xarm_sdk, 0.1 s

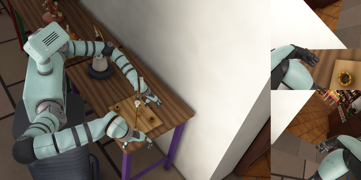R 374 -424 490, 0 0 -100, 100 0 0, 81, tips 13 -10 103, 18 89 104, 3 90 105. L 572 63 128, -1 0 -100, -98 20 1, 60, tips 13 -3 105, 20 -76 106, 6 -76 105. Base. Camera 221 -992 1433, 15 67 -73, 99 -15 6
right.set_servo_cartesian([374.5, -424.4, 489.5, 179.9, -0.1, 90.0])
right.set_gripper_position(850)
right.move_thumb(12.6, -10.3, 103.3)
right.move_index(17.8, 89.0, 104.3)
right.move_middle(3.4, 89.6, 105.3)
left.set_servo_cartesian([571.7, 63.3, 127.5, 179.2, 0.0, -101.7])
left.set_gripper_position(635)
left.move_thumb(12.9, -2.7, 104.6)
left.move_index(20.5, -75.6, 105.5)
left.move_middle(5.6, -75.5, 104.9)
base.move(0.0, 0.0, 0.0)

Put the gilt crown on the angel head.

right.set_servo_cartesian([374.3, -424.1, 489.6, 179.9, 0.0, 90.0])
left.set_servo_cartesian([581.6, 51.7, 79.8, 180.2, 0.1, -103.1])
left.move_thumb(12.9, -3.0, 104.6)
left.move_index(20.4, -76.0, 105.5)
left.move_middle(5.6, -75.7, 104.9)
base.move(-0.1, 0.1, 0.0)
